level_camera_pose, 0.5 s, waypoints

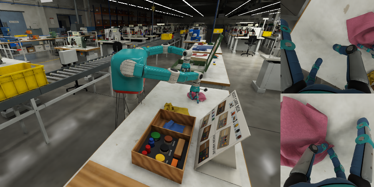R 473 602 1149, 0 100 1, -99 0 -12, 0, tips 0 -6 124, 84 0 117, 0 7 124, -84 0 118. L 447 466 1394, 1 100 0, 90 -1 -44, 40, tips 0 27 124, 96 0 109, 0 -27 123, -96 0 109. Base. Camera 616, 0 43 90, 100 1 0
R618651537500600501401500488000t500500500i500500500m500500500r500500500 L612616598501600500590499456040t500500500i500500500m500500500r500500500 B500500500

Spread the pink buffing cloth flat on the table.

R616649536499600501401499488000t500514492i491500505m500481488r508500504 L612617598501600500590499456040i501500500
